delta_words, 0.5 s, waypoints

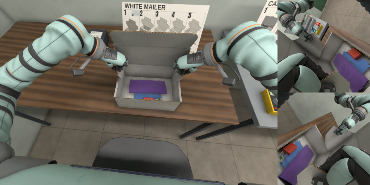R 148 360 279, 2 96 29, -99 -2 14, 0, tips 14 23 104, 17 34 102, 4 35 103. L -73 360 298, 2 96 29, -100 2 2, 0, tips 14 -23 104, 18 -34 102, 4 -35 103. Base. Head 6 54. Camera 568, -1 88 47, 100 1 0

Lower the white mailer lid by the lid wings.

R left 1 down 11 near 9 tipaway 4t501508498i499495497m500500500 L down 11 near 9 tipaway 4t500492498i499504498m500500500 B500500500
